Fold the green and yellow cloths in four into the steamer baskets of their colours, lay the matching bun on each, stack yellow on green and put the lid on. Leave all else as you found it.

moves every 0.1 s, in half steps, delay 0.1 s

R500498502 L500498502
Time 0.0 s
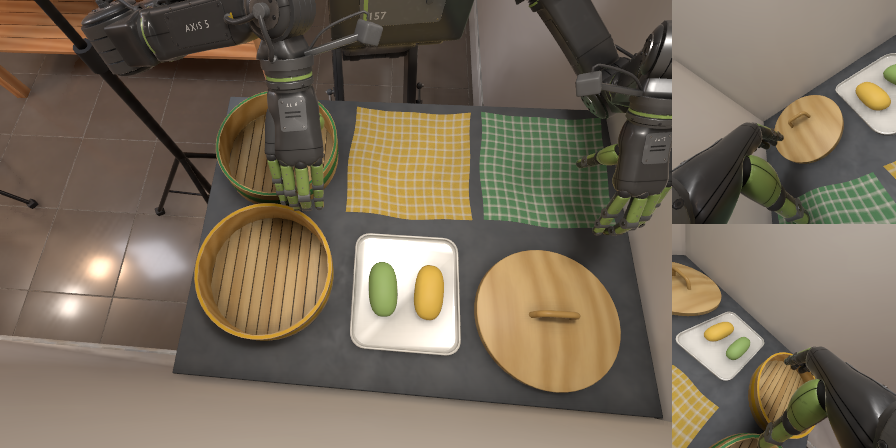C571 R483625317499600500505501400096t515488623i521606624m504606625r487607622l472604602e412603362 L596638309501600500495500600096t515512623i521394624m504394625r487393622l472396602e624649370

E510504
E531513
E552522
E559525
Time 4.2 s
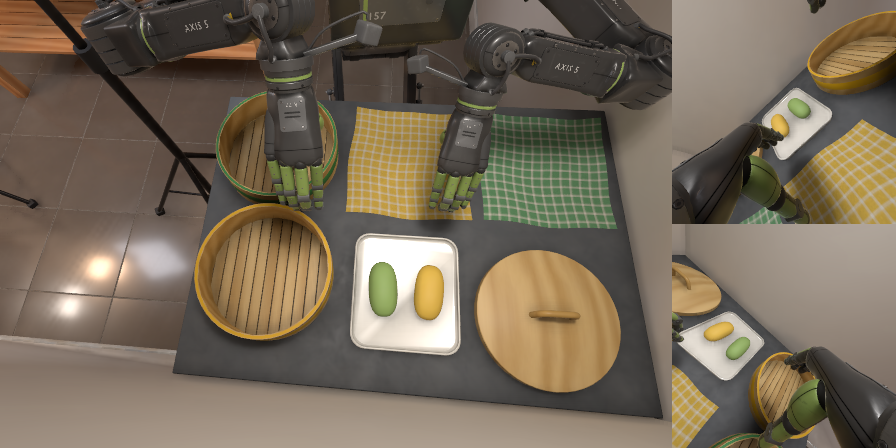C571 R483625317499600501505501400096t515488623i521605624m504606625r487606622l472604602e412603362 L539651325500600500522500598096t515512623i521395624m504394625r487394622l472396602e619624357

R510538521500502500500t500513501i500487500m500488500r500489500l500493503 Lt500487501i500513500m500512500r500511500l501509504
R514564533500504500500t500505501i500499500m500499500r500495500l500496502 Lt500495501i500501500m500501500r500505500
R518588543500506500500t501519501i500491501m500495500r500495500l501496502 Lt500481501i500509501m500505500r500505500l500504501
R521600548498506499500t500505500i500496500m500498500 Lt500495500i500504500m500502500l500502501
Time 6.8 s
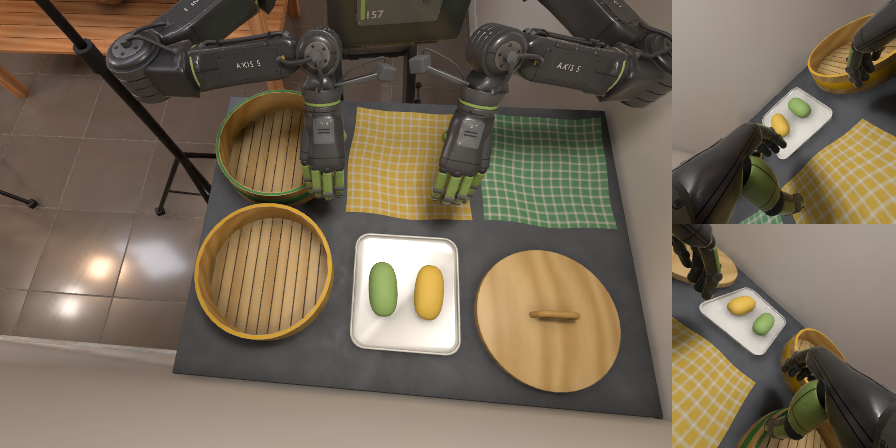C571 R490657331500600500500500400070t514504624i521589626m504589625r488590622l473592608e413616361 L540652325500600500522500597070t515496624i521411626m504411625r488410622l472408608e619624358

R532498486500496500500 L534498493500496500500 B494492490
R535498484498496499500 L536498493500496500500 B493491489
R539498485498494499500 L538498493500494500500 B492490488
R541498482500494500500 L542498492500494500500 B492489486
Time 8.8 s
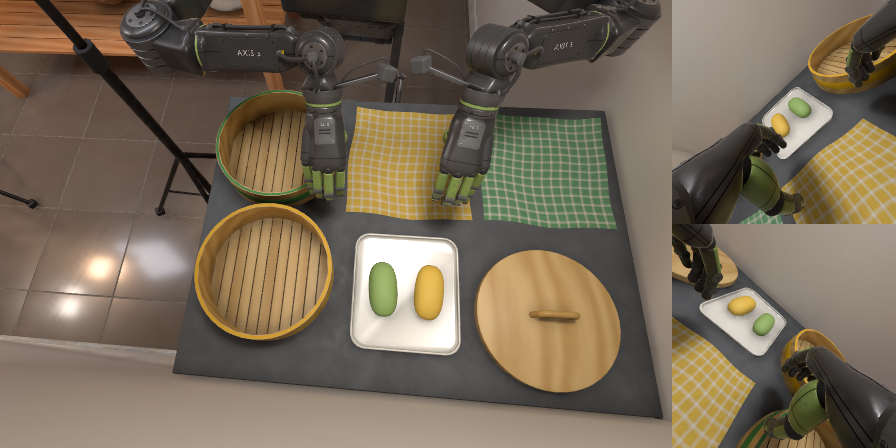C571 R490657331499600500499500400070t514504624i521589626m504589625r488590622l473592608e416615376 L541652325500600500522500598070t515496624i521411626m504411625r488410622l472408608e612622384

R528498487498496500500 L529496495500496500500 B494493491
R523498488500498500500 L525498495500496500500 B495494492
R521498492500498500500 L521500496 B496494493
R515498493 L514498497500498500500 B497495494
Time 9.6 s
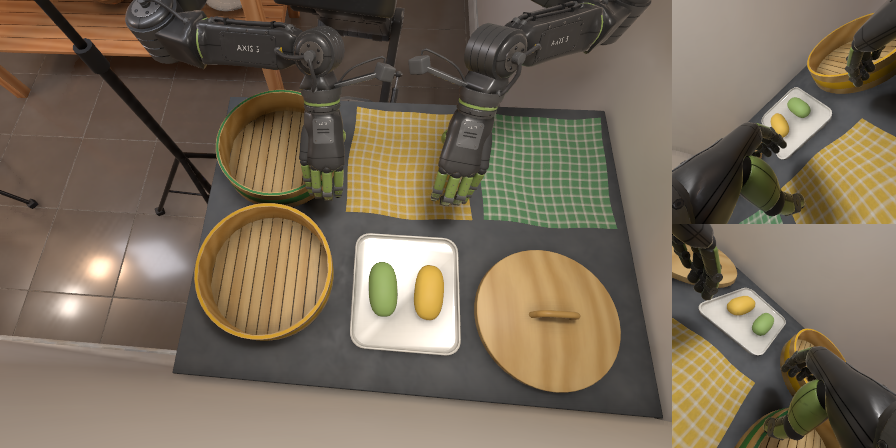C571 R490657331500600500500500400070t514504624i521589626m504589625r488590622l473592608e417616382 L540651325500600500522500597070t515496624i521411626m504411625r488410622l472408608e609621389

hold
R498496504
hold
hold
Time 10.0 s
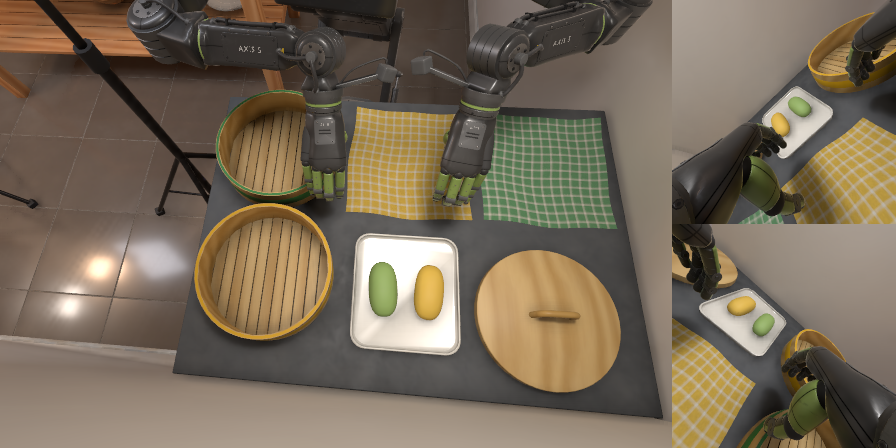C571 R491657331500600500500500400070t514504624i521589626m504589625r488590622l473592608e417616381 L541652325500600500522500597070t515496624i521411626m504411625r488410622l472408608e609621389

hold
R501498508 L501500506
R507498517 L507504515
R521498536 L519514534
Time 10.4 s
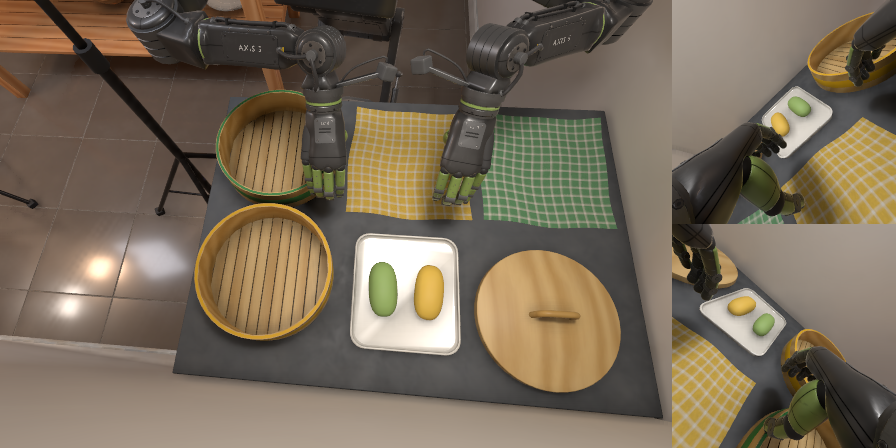C571 R491657332499600499500499400070t514504624i521589626m504589625r488590622l473592608e417616381 L541652326500600500522500597070t515496624i521411626m504411625r488410622l472408608e609621390

R535500557 L532524555
R548508576 L544534574
R551516585 L549538582
R544524576502500500500e541508493 L544534576
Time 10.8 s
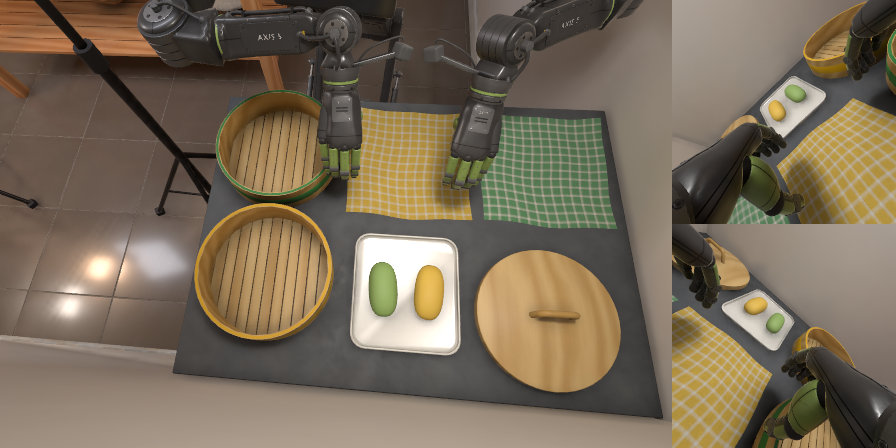C571 R499658345500600499500499400070t514504624i521589626m504589625r488590622l473592608e421617380 L549658338500600500522500597070t515496624i521411626m504411625r488410622l472408608e616619402

R531530557e533496495 L533526561
R517524532e520490498 L519516538e512474551
R507512517e512488499 L508508519e506476527
R501504506e506490499 Le503486512
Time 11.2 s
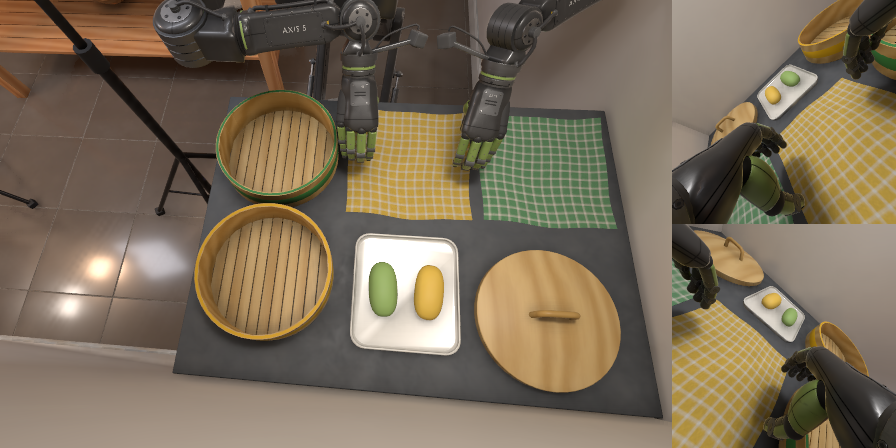C571 R505663355500600499499499400070t514504624i521589626m504589625r488590622l473592608e427617379 L556663349500600500523500597070t515496624i521411626m504411625r488410622l472408608e622613418

L500502502
hold
hold
hold
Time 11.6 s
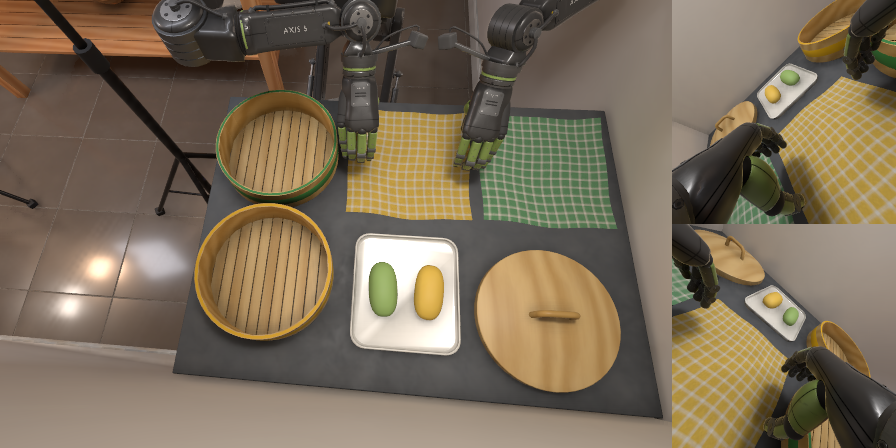C571 R506664355500600500499500400070t514504624i521589626m504589625r488590622l473592608e428616379 L556664349500600500522500597070t515496624i521411626m504411625r488410622l472408608e622611419

hold
L496496502
R496496502 L494496501
hold
hold
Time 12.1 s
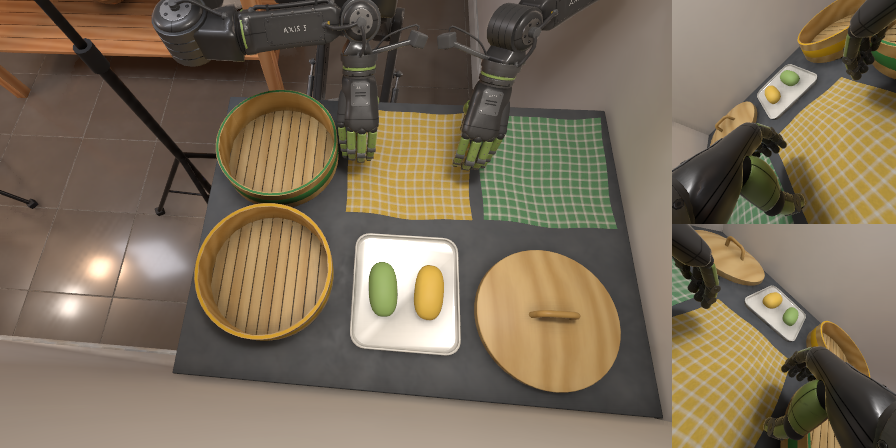C571 R505664355500600500499500400070t514504624i521589626m504589625r488590622l473592608e428616379 L555664349500600500523500597070t515496624i521411626m504411625r488410622l472408608e622611419

hold
R500518504500502498500 L501518506500502500500
R501554508500504498500 L507552509500504500500
R501578510500504500500 L509576509
R500584506 L505580506500502502500
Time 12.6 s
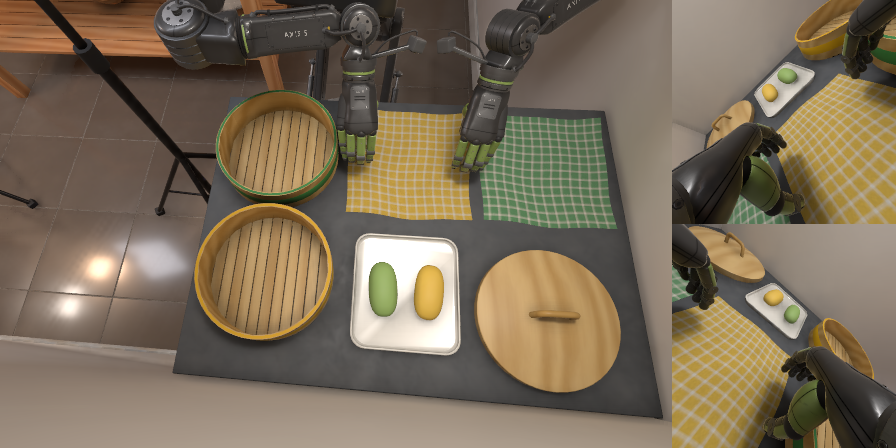C571 R506669356500600500498500400070t514504624i521589626m504589625r488590622l473592608e428619380 L556669350500600500524500597070t515496624i521411626m504411625r488410622l472408608e622611420

R498566502500502500500 L500564504
R498534502 L498534504
R498516504 L500518506
R498514502t501500500 L500514504m500498501
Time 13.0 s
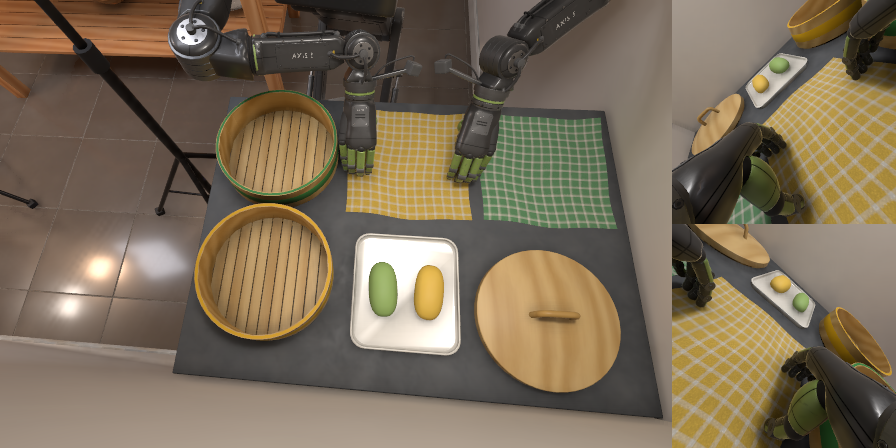C571 R506681356500600499497499400070t514505624i521589625m504589625r488590622l473592608e429627380 L557681350500600499525501597069t515495624i521411625m504412624r488410622l472408608e622612418

R498510502502500500500 L500510504
L500508504
R498508502t501499501
Lt501501501
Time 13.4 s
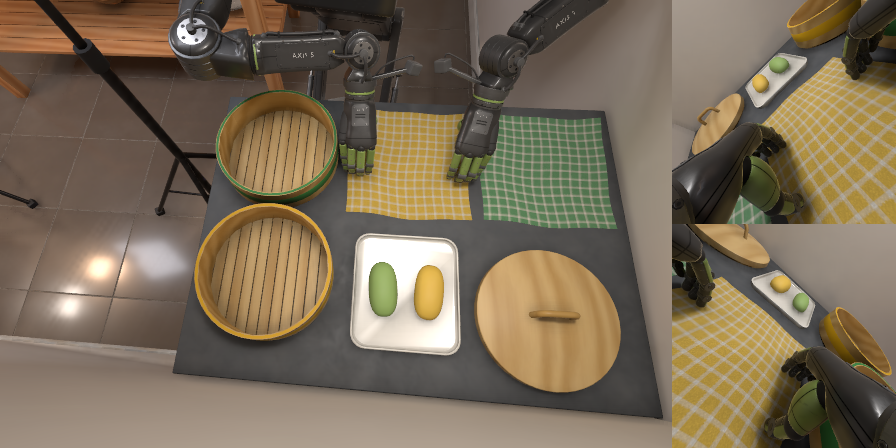C571 R506681356500600499497499400070t514505624i521589625m504589625r488590622l473592608e429627380 L557681350500600499525501597070t515495624i521410625m504411624r488410622l472408608e622612419

Rm500501502 Lm501499502
Rt502499500 Lt501502501
L500508502t501502500
Rt501501500i500499500m500499500r500494500l500494501 Lm500500501r500504500l500503501
Rt501506500i500496500m500497500 Lt500496500i500503500m500502500r500506500l500506501
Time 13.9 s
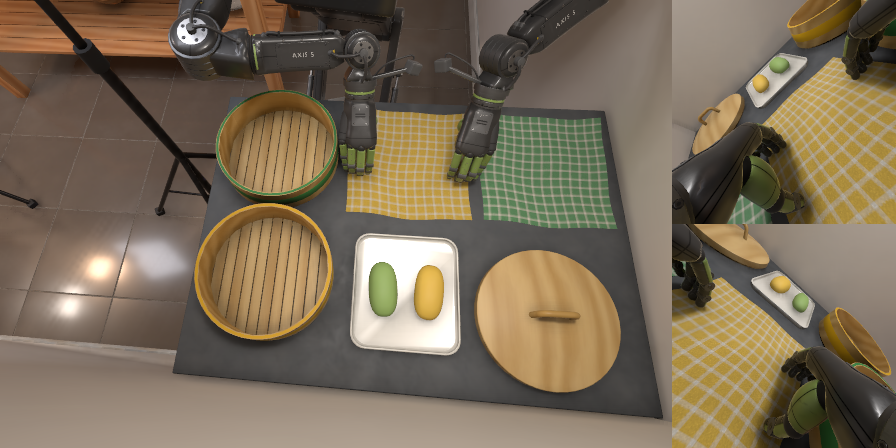C571 R506681356500600499497499400070t515504625i521589625m504589625r488590622l473591608e429627380 L557680350500600499525501597070t515495625i521411625m504411625r488410622l472409608e622612419

Rt501512500i500493500m500496500r500495500 L498508504502500500500t500490500i500506500m500503500
R498510504498500500500t501517499i500491500m500494500r500497500l500498500e502514502 L498508504500500500500t501483499i500509500m500505500r500503500
Rt501518499i500492500m500493500r500496500l500497500e500524504 Lt501482499i500508500m500506500r500502500l500501500
R496510500t502517498i500492499m500492499r500494500l500494500e498528506 Lt502483498i500508499m500507499r500505500l500504500
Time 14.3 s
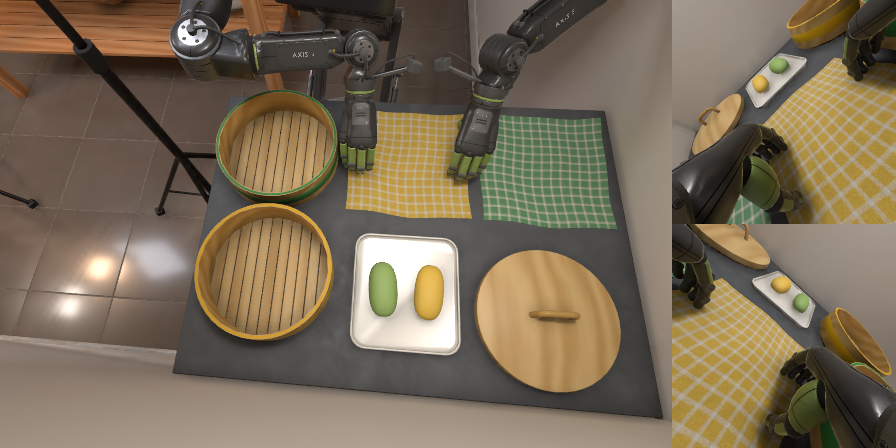C571 R506681357500600499497499400056t514512624i521581625m504584625r488583622l473585609e429627380 L557680351500600499525501597058t514489625i521418625m504414625r488416622l472415609e622612419

Rt502514498i500492499m500492499r500492500l500492500e498526506 L500508498498500500500t501485498i500509499m500509499r500508500l500508500
Rt501507500m500493500r500492500l500492500 L498508498t501492499m500508500r500509500l500509500
Rt500502500i500497500r500495500e500518504 Lm500506500r500508500l500508500
Rt500495501i500501500m500500501r500501500l500501500 Lt500500501i500503500m500504500r500507500l500506500
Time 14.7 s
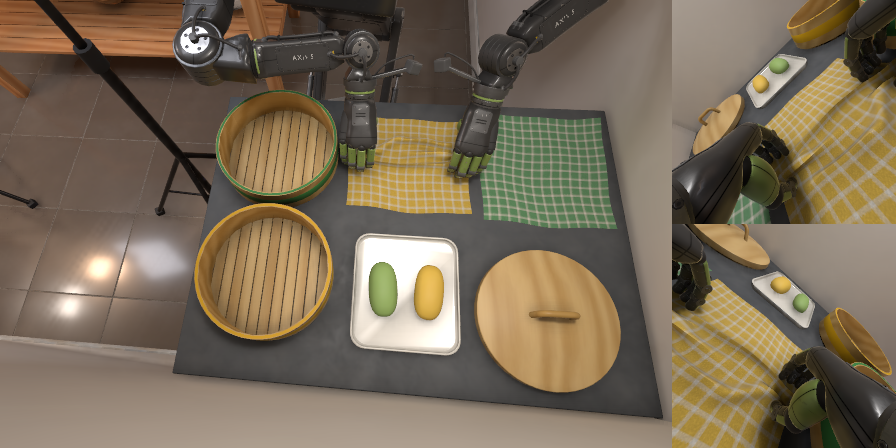C571 R506681356501600498497498400033t516526623i521572625m504575624r488574622l473575609e429631381 L557681350500600498525502597034t515474623i521427625m504424624r488425622l472424610e622612419

Rt499493502i500503501m500501501r500502500 Lt500501501r500504500
R496508500498500502500t499492502r500502500 Lt500504501i500499501m500500501r500499500l500499500
Rt499498501i500499500r500495500l500495500 Lt500502501i500499501r500501500l500501500
Rt500505499i500494499m500497499r500494500l500494500 Lt501496500i500502500m500501500r500502500l500502500
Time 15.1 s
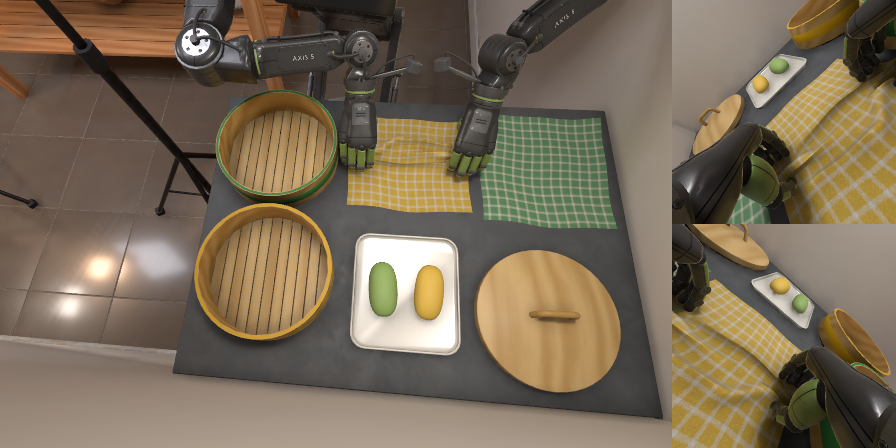C571 R506681356500600497497497400035t516525623i521575625m504575625r488575622l473577609e429633381 L557681350500600498525502597031t515474623i521429625m504427625r488429622l472427610e622612419

R498510502t500512498i500491499m500495499 L498506502500498500500t501490498i500505499m500503499
Rt501513497i500492499l500498500 Lt501486497i500507498m500504499r500502500l500502500
Rt501511498i500494499m500496500r500498500l500498500 L498506500i500507499m500504500r500502500l500502500
R496506502500500500500t500507499i500494499m500496500r500496500l500496500 L498504502500500500500t501493498m500503500r500503500l500503500
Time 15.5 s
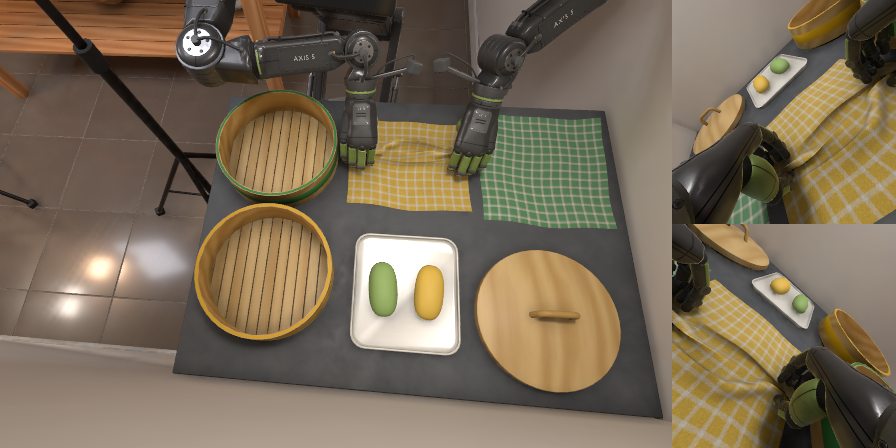C571 R506682356500600497497497400017t516536621i521566624m504570624r488569622l473571609e429633381 L557681350499600497525503597016t516463621i521434624m504430624r488432622l472430610e622612419

R496506504500500500500 Lt500496499i500504500m500503500r500503500l500503500
Rt500504499i500496499m500497500r500496500l500496500 L500504504500500500500t500497500i500504500m500503501r500503500l500503500
Rt500503499i500496500m500497500r500497500l500496500 L500504504t500497500m500503500
R498504504500500500500t500503499r500497500 L500504504500500500500t500497500i500503500r500503500l500503500
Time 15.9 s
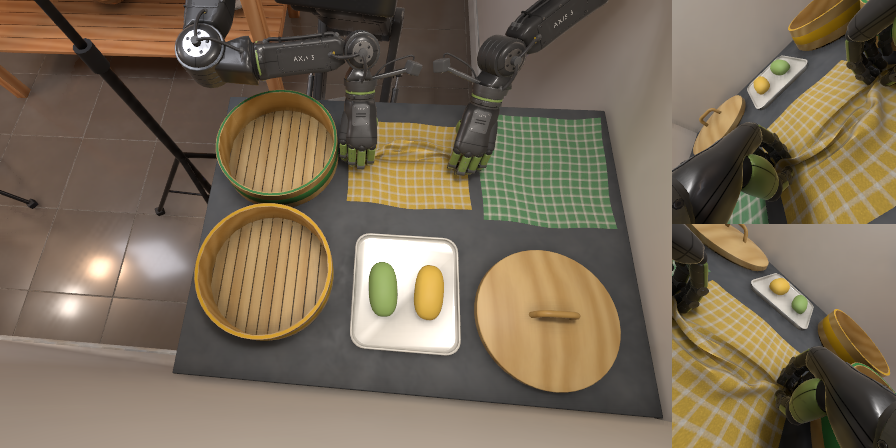C571 R506682356500600496497496400007t516542620i521561623m504566623r488564622l473566609e429633381 L556681350499600496525504597006t516458620i521439624m504434624r488436622l472434610e622612419

Ri499497500m500498501l500498500 Lt500497499i500503499m500503500r500503500l500503500
Rt500503500i499497500r500498500l500498500 Lt500497499i500503499r500503500l500503500
R498506504m500498500r500498500 Li500503500r500502500
Rt500504499i500496499m500497500r500498500l500498500 Lm500501501l500502500
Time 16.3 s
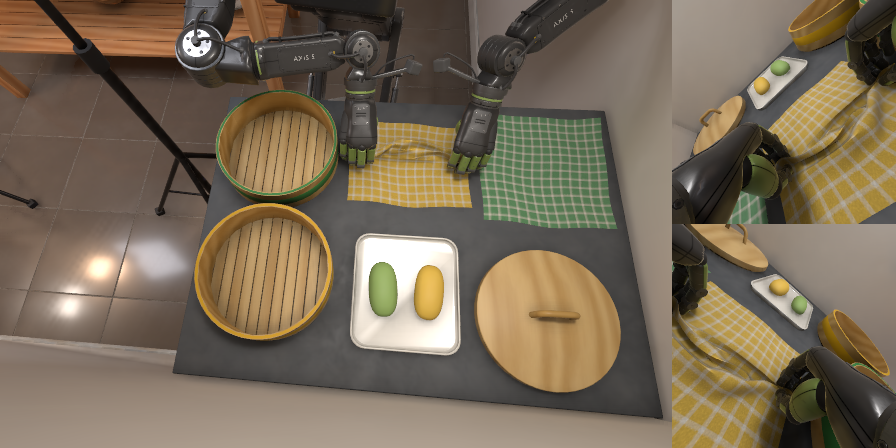C571 R506682356501600495497495400003t516543620i520559624m504563624r488562622l472563609e429633381 L556681350498600495525505597001t516456620i521441623m504438623r488439622l472437610e622611419

Rt500505499r500498500l500498500 Lt500497500m500501501r500501500
Ri500495499m500497500r500498500l500498500 Li500503499m500502500r500502500
Rr500498500 Lt500496499i500504499m500502500l501502500
Rt501505498i500494499r500498500l500498500 Lt500495499i499505499m500502500r500502500
Rt501506498m500497500r500498500
Lm500502500r500502500l500501500
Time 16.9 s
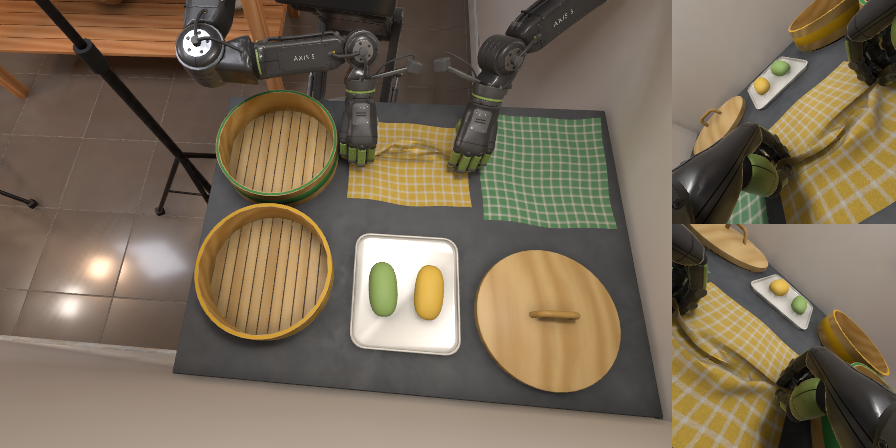C571 R506682356501600495497495400001t516544621i521559624m504561624r488558622l472560609e429633381 L556681350498600495525505597000t516455621i521442624m504440624r488442622l473440610e622611419

Ri500494498l500499500 Lt501494498i500506499m500502500r500502500l500502500
Rt500507497m500497499r500499500l500499500 Lr500502500
Ri500493498e504512502 Li500507498m500502500
R498500502r500499500 L500500502t501493497i500507498r500502500l500502500
R498488504 L500488504
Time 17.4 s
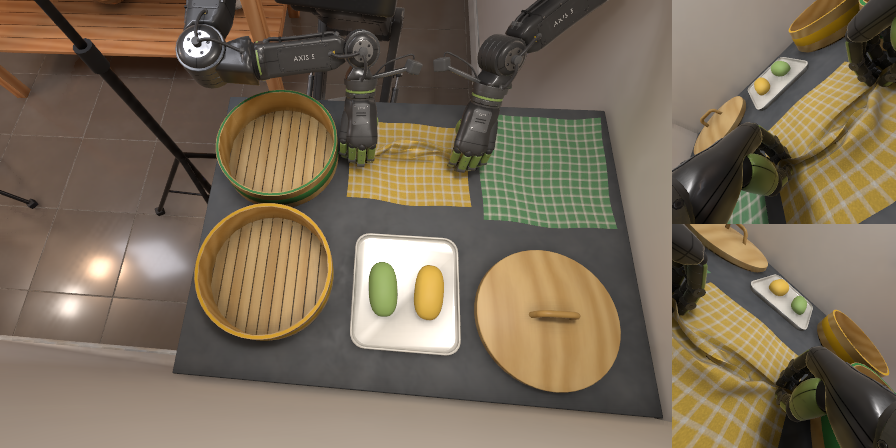C571 R506681356501600495497495400000t516544621i521558624m504560624r488556622l472558609e429634382 L556681350498600495525505597000t516455621i521442624m504443624r488444622l473442610e622611419

R498478502 L500476502t501492497
R498470502l500499500 L498468502i499508498m500501500
R498474502t501508497r500499500 L498472502
R498484502m500498500 Lt501491497m500502499r500501500l500501500
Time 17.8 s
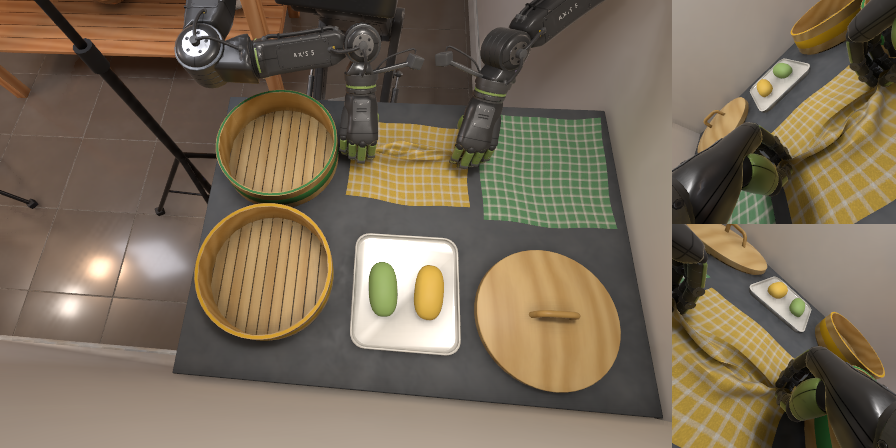C571 R506677356500600496497496400000t516544621i521557624m504558624r488556622l472558609e429632381 L556676350499600496525504597000t516456622i521443625m504444624r488446622l473444610e622611421

L498494502i500508497
Lr500501500
Ri499493498l500499500 Lt501490496i500509497m500502500r500501500l500501500
hold
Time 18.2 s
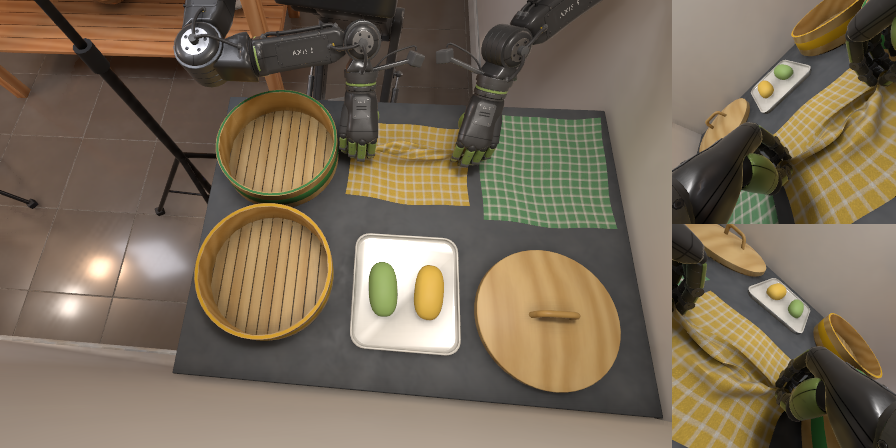C571 R506676356500600496497496400000t516544621i521558625m504558624r488555622l472557609e429632381 L556675350499600496525504597000t516455622i521443625m504444624r488447622l472445610e622610421

hold
Rt501509497m501498499r500499500 Lr500501500
hold
R500486504506500500500 L500486502506500497500
R501468506516500499500i500492498e506476495 L502470504514500495500
R505436512526500498500i500492497l500499500e511436489 L505442510525500492500m500502499
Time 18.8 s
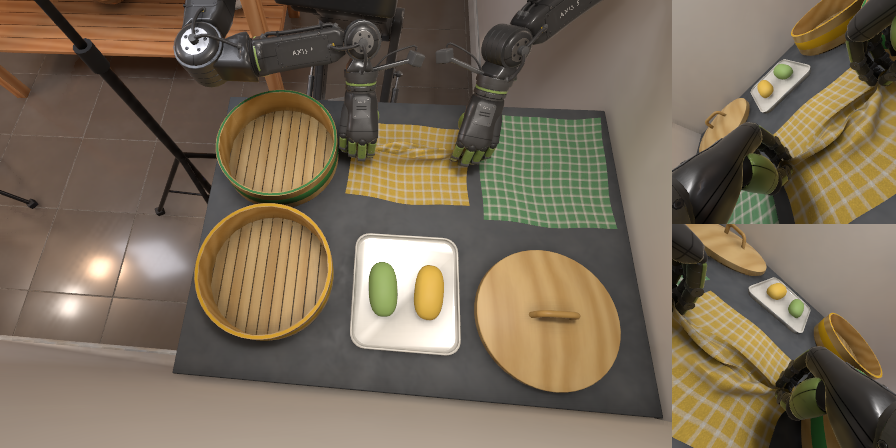C571 R506675356500600498497498400000t516544622i521558625m505557624r488554622l472556609e429631381 L557675350499600498525502597000t516455622i522443625m504445624r488448622l472445610e622611421

R510408521532500499500m500498500e515398487 L508414519531500491500
R512402527528498498500t501510496i499492497r500499500e515392493 L508406525529500492500e497506488
R510418525522498500500e512408501 L508420525523500494500e496504480
R502472498514500499500m500498499e508466501 L500472500514500495500
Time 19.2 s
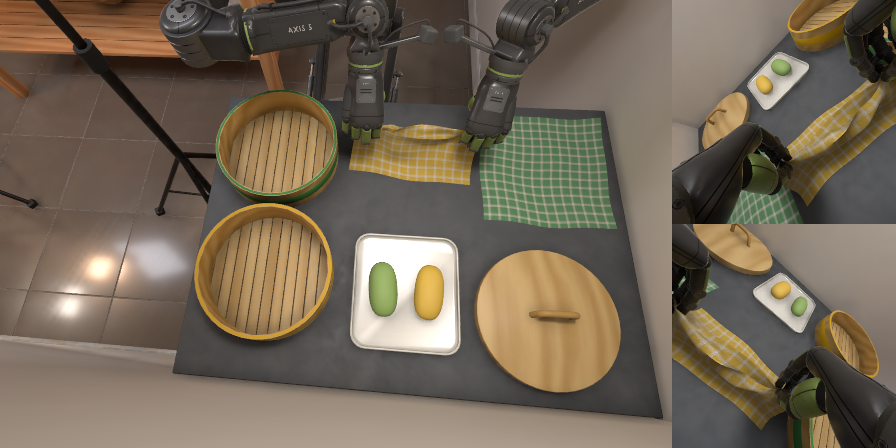C571 R508659360501598518497518402000t516544622i521558625m505557624r488554622l472555609e431614379 L558659354504598517524483595000t516455622i522443625m504445624r488448622l472445610e622612417

R495534461508500499500i500491497 L493534463508500497500
R488578431508500499500m500498499 L489578433510500497500
R483592414510500499500 L487590415510500497500
R483584412510500501500 L485582412510500497500e460552422
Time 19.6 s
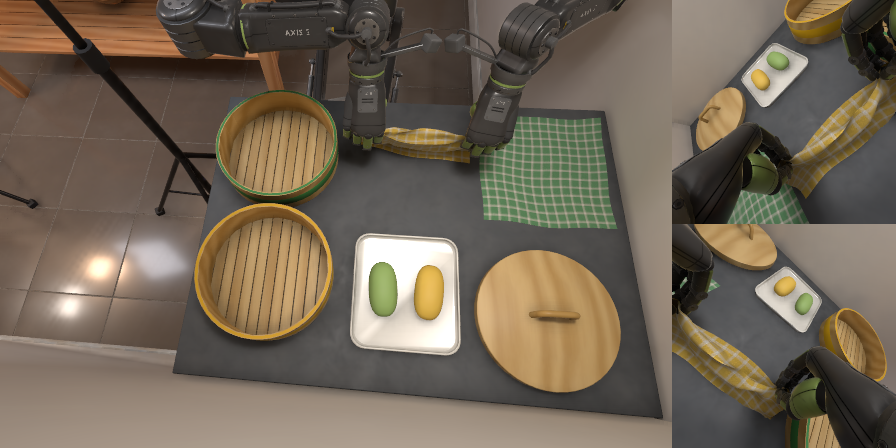C571 R508663354501596527497527404000t516544622i521558625m504557624r488553622l472555609e432613379 L558663349506596526524473593000t516455622i522443625m504445624r488448622l472445610e619617407

R484566420510500501500 L486566421508500497500e456544428
R489542441 L489542441504500496500e466530449
R491522463 L493522465
R495506486498500500500t500506498i499494498m500499500r500502500l500501500 L497504482t500494497i499507497m500500499r500498500l500499500
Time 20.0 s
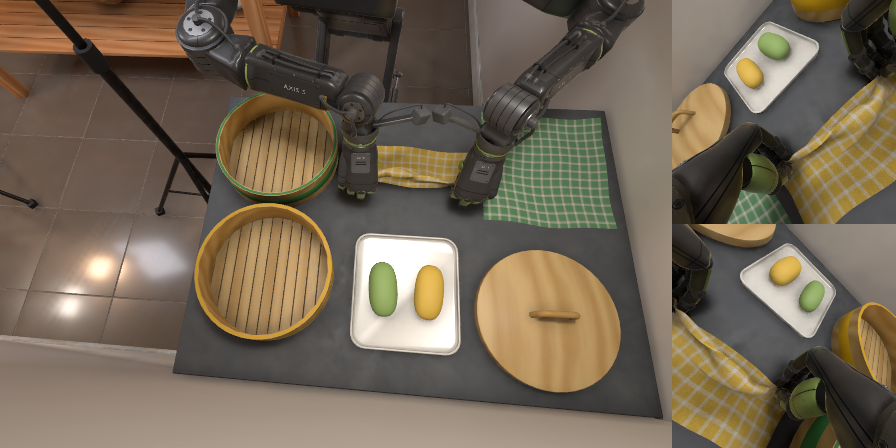C571 R506678337500594535497535406000t516544622i521558625m504557624r488553622l472555609e436621379 L556678332508594534523465591000t516455622i522443625m504445624r488448622l472445610e610627393

R498500498t499496500i499500499m500504500r500507500l500507500 L499498494498500500500t500504501i499500499m500495501r500492500l500494500
Rt499487502i500506500m500508501r500511500l500508500 Lt499514502i499493500m500491501r500489500l499490500
Rt499485502i500508500m500508501l500507500 Lt499516502i500492500m500491501r500489500l500490500
Rt500488502r500506500l500507500 Lt499513502l501493500
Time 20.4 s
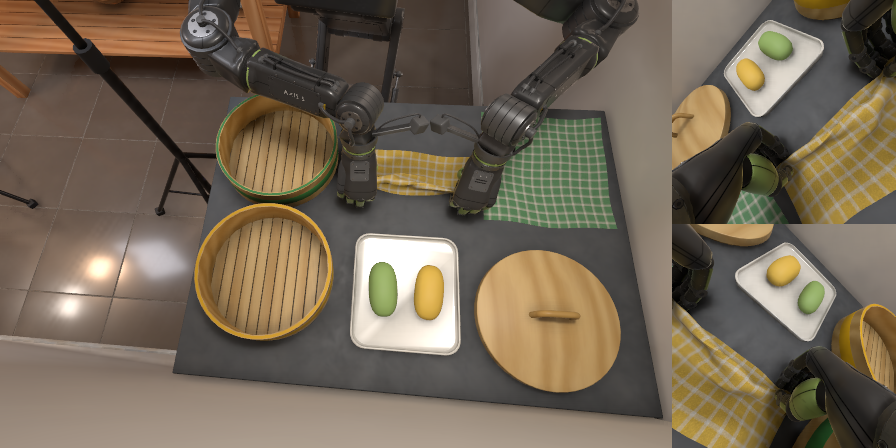C571 R505679335500594534497534406005t515540622i521558625m504561624r488560622l472561609e437622379 L555679329509594533523466591004t516460623i521442625m504440625r488441622l472440610e609628391

R498498502 Lt500506500l501496500
Lt500502500
hold
hold
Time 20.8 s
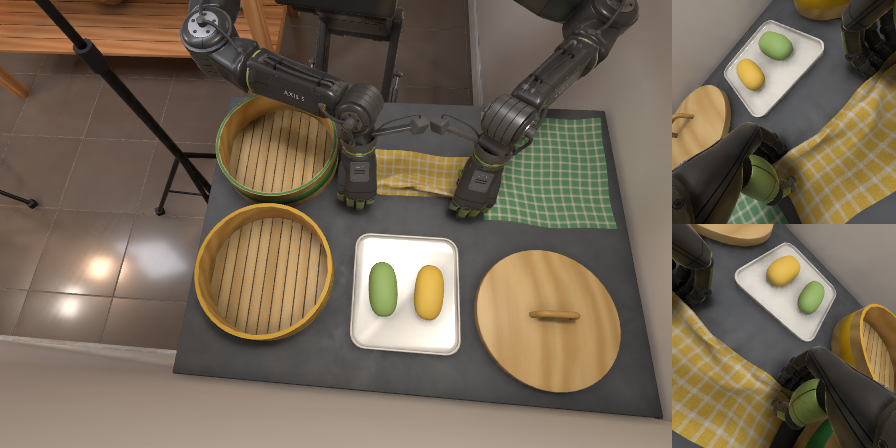C571 R505679335500594534497534406023t515528624i521565625m504566625r488566622l472568609e437622379 L555679329509594533523466591023t515472624i521435625m504435625r488434622l473433610e609628391

R497496490 L497496492
R496494478500500498500 L496496478
R496492472 L494494471
R496492474 L494494475
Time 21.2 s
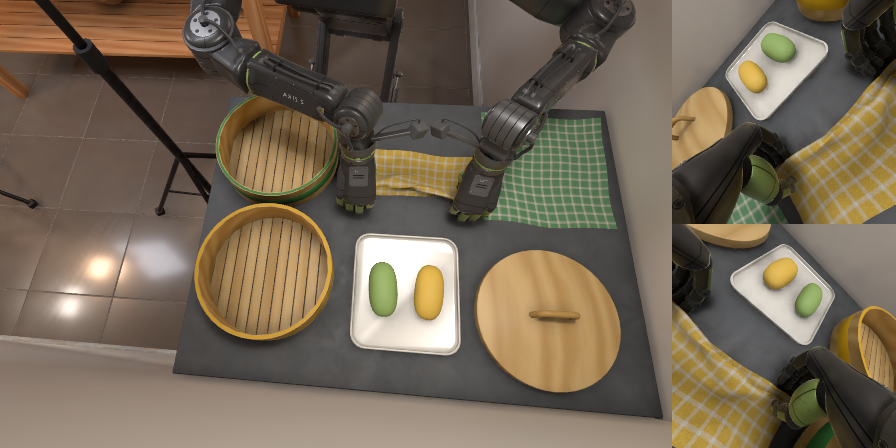C571 R505678332501594534497534406023t515528624i521565625m504566625r488566622l472568609e438622379 L555679326509594533523466591023t515472624i521435625m504435625r488434622l473432610e608628389

R497488486498500500500 L497488486498500502500
R496478498494502500500 L498478496494500501500
R490450501484502501500 L498458504488504503500
R480422498476500500500t500494500i500506500m500506500r500507500l501506500e466454497 L491442507481510506500t500506500i500493500m500493500r500493500l500493500e509492511
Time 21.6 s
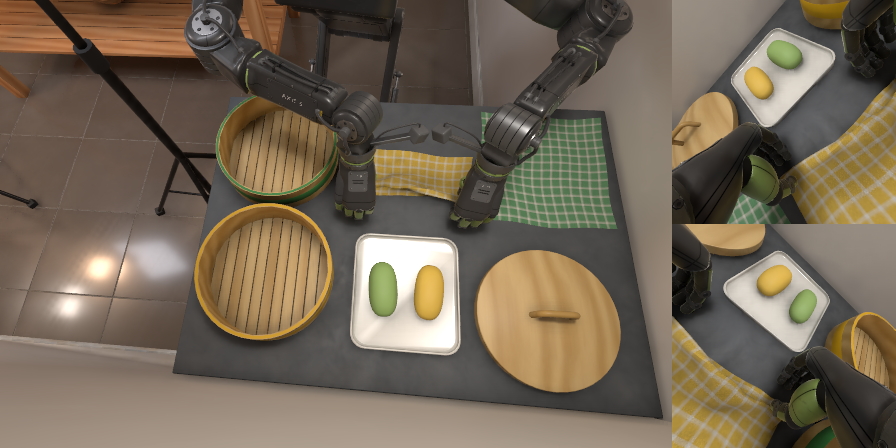C571 R504675328501595532497532405023t515528624i521565625m504566625r488566622l472568609e439621379 L555676323508595531524468592023t515472624i521435625m504435625r488434622l473432610e606629387

R459398491470502502500t500482500i500518500m500516500r500515500l499518500e448440502 L485442513481524508500t500518500i500481500m500483500r500485500l499481500e520482524
R437388487468504501500t500478500i500522500m500522500r500522500l500519500e433438507 L478454520483538511500t500529500i500471500m500477501r500477501l498474497e520478524
R415386481468504501500r500517500l501513499 L472470522489548511500m500477500r500481501l500480496
R400396478468504503500 L468488527493554509500r500484499
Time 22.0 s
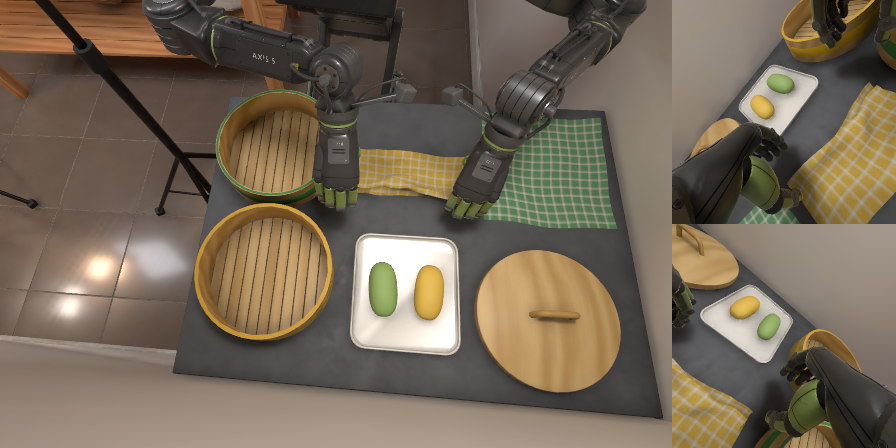C571 R494654325501600509495509401060t515510625i521585625m504584625r488584622l472587609e427609380 L551665325506598516545483588067t515494625i521411626m504415626r488415623l471410608e610625392

R390404473470508504500t500497500l501501500 L465494529495558508500l501496499
R384416474474510502500 L465494529495560508500
R374436474480516502500l500501500e423476536 L467494529495560508500m500499500
R366458473486520503500l500502499e431482536 L467494529495560510500
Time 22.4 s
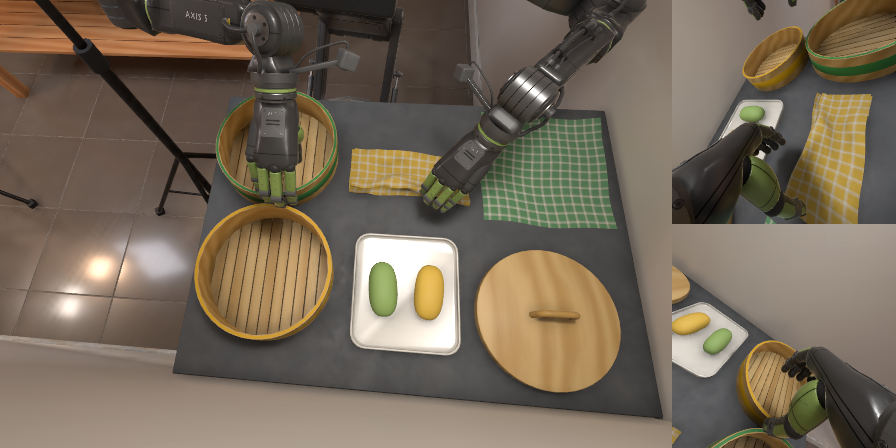C571 R470635318499599488489488401069t515504625i521589625m504589625r488590622l473589609e408601386 L544664330507599510578489561083t515502624i521404625m504404625r488404621l472403606e611625393

R358472470492524503500e437496535 L467494529495560510500
R354482470494526501500e445504532 L467494529495560508500
R352484470494528501500e451502532 L469494530495560508500
R352486470496528504500e459500531 L470494528495556508500
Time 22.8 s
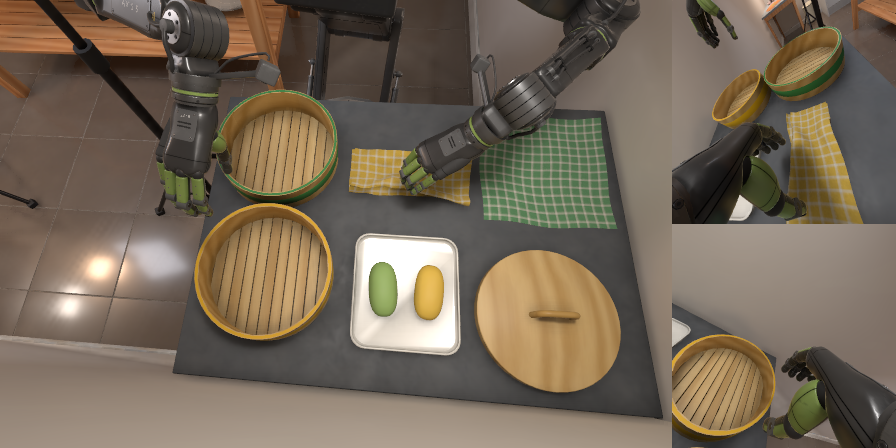C571 R440629310495598482471481406069t515504625i521589625m504589625r488590622l473591608e394599393 L537663336504600504598496521084t515502624i521404625m504404625r488403621l472403606e609627391

R354484472496530504500e470500524 L474494524496548506500
R360484472494528501500e476502518 L480494518498536504500
R378486476494524501500 L489496511498522504500
R399488482496518502500 L494498505500510502500
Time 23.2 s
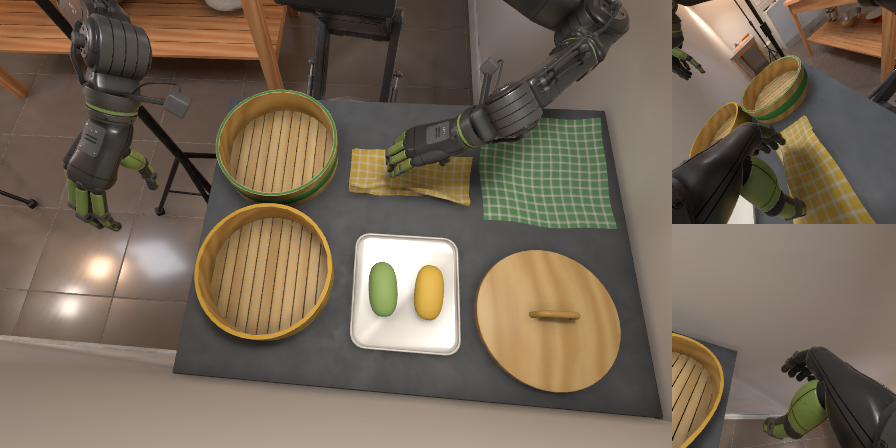C571 R409627303489597480453478415069t515504625i521589625m504589625r488590622l473591608e386599399 L532662340500600500599500489084t515502624i521404625m504404625r488403621l472403606e606630387

R437492489498512502500
R468494495498508502500 L500498504
R490496499
hold
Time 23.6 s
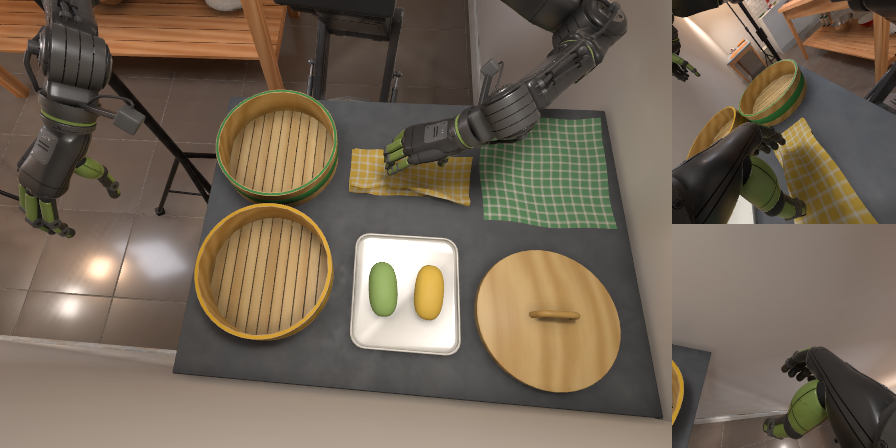C571 R397625301487597480446476419069t515504625i521589625m504589625r488590622l473591608e385600400 L531663340500600500599500486084t515502624i521404625m504404625r488403621l472403606e605630386

hold
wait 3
R502500504
hold
hold
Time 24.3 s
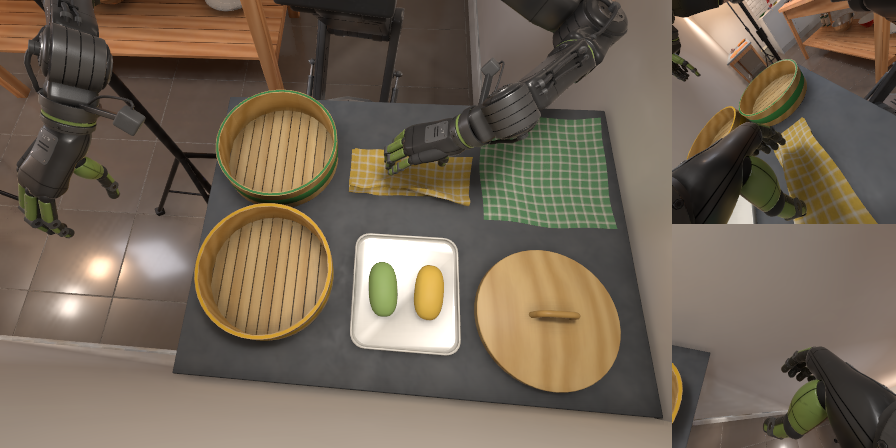C571 R397625301487597480446476419069t515504625i521589625m504589625r488590622l473591608e385600400 L532663340500600500599500486084t515502624i521404625m504404625r488403621l472403606e605630386

hold
L498508500
L498530500498498500500
L498554500498496500500
L500570500500496498500
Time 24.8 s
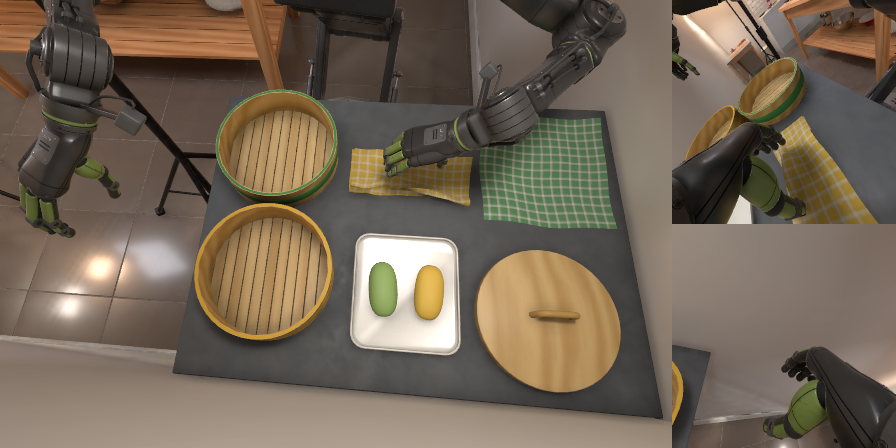C571 R397626301487597480446476419069t515504625i521589625m504589625r488590622l473591608e385600400 L531666340500600500599500487084t515502624i521404625m504404625r488403621l472403606e605631387

L500570500500496500500
L500558502
L500540502
L498520502
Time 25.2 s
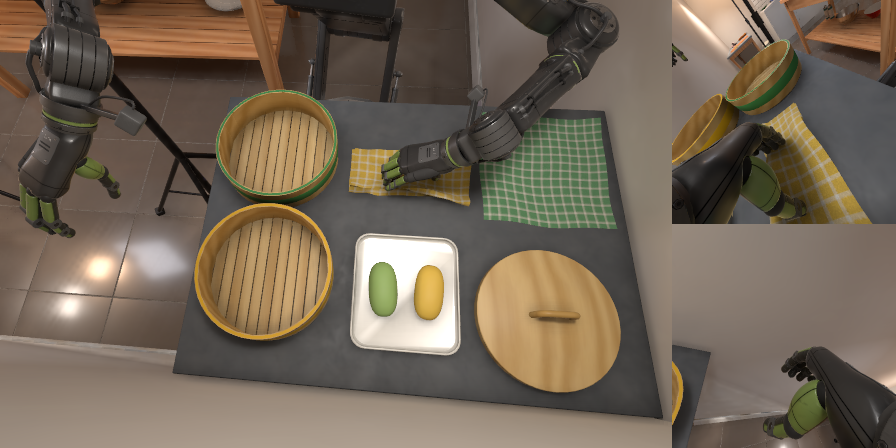C571 R397626301487597480446476419069t515504625i521589625m504589625r488590622l473591608e385600400 L531680340500600500599500490084t515502624i521404625m504404625r488403621l472403606e605635388

hold
R500500498 L502512502t500499501
L502510502m499498502
L502508502i500499500
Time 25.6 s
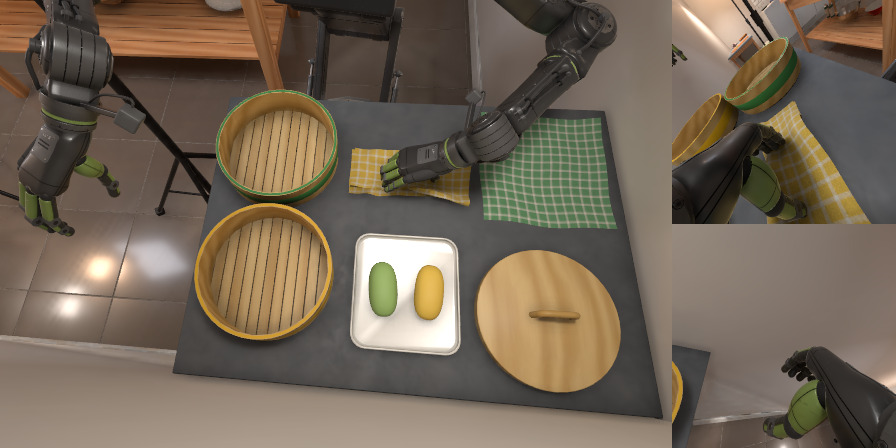C571 R397625301487597479446476419069t515504625i521589625m504589625r488590622l473591608e385600400 L531681339499600499599501490084t515504624i521404625m504405624r488403621l472403606e605636389

Lt500498500m499497501
Lm499497501
hold
hold
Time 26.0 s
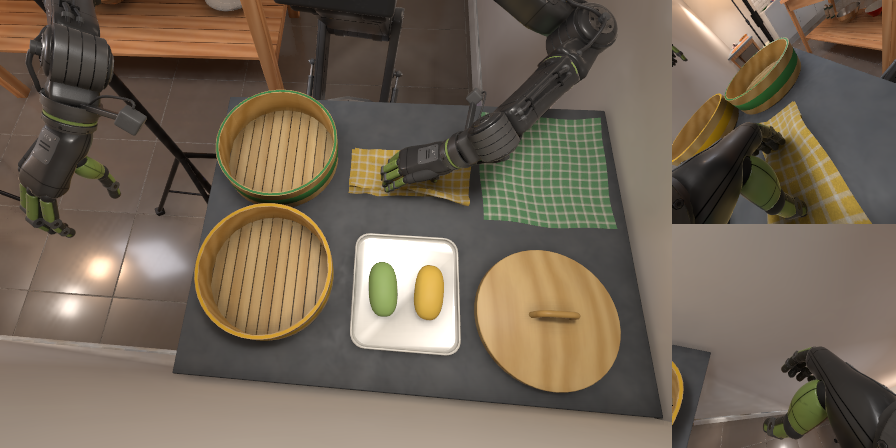C571 R397625301487597480446476419069t515504625i521589625m504589625r488590622l473591608e385600400 L531680339499600499599501490085t515503624i521403625m504404625r488403621l472403606e605636389

Lt500497500i500502500m500500501r500505500l500503501
L502508504502500500500t500491501i499505501m500503501r500507500l500505502
Lt500484501i499508501m500505500l500505502
Lt501479501i500510501m500507500r500503500
Lt501480501r500502500l500502501
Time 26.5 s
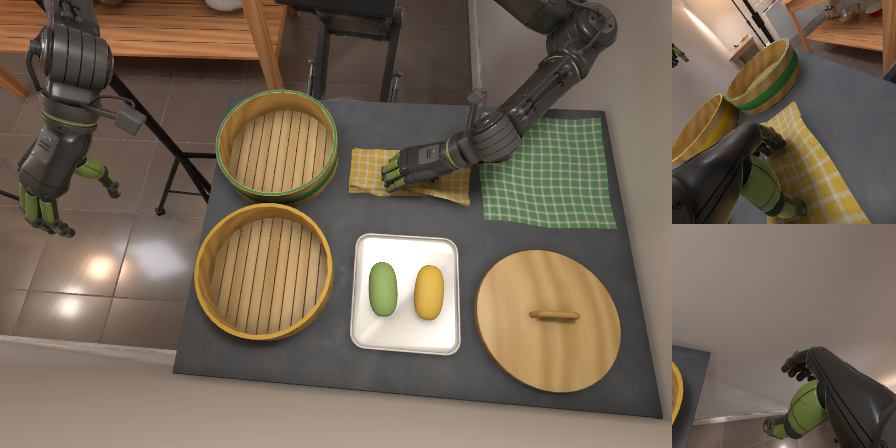C571 R397625301487597480446476419069t515504625i521589625m504589625r488590622l473591608e385600400 L531680339498600499599501490079t515501624i521408626m504405625r488410621l472408608e606636389

L500510504t501482500i500507500m500505500r500504500l500503501
Lt501485499i500507499m500505500r500505500l500505501
Lt501486498i500507499m500506499r500506500l500506500
Lt501486498i500508499m500508500r500508500l500507500
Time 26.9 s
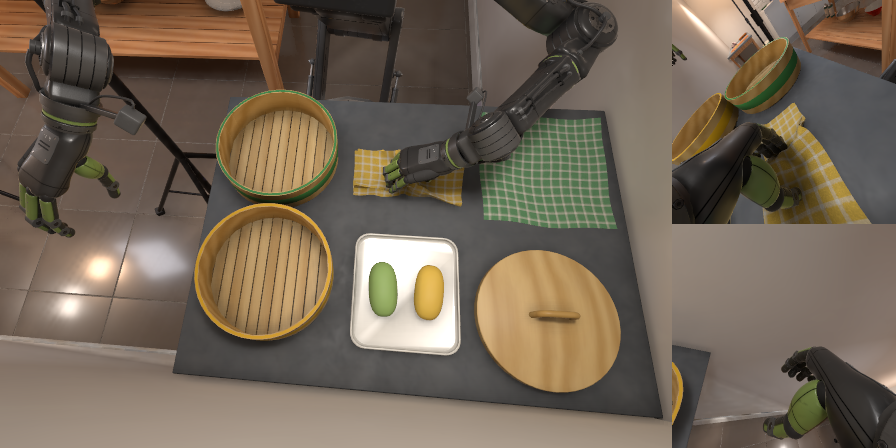C571 R397625301487597480446476419069t515504625i521589625m504589625r488590622l473591608e385600400 L531680339500600499599500490056t515486625i521417626m504413625r488414621l472412609e605635389

Lt501487498i500509499m500509500r500509500l500508500
Lt501492499m500508500r500509500l500508500
Lt500497500i500506500m500506500r500508500l500508500
Lt500501500m500504500r500506500l500506500
